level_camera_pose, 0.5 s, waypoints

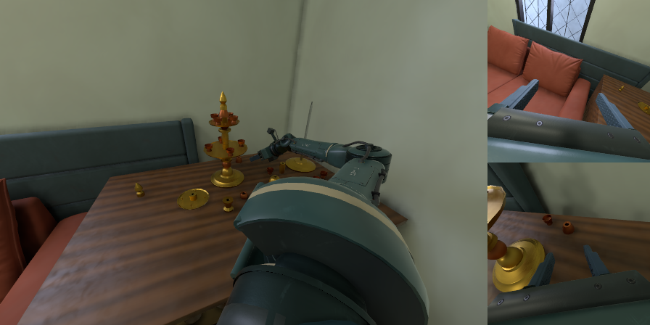R 64 368 734, -60 59 55, 68 1 73, 56. L -528 103 -197, -61 29 73, 77 0 64, 110. Base. Head -66 29. Camera 441, 0 48 88, 100 0 0
R516592433440559555568501573056 L368526201439529573577500564110 B500500500 E500500

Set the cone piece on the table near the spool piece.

R499603450443558558571500570056 E501500
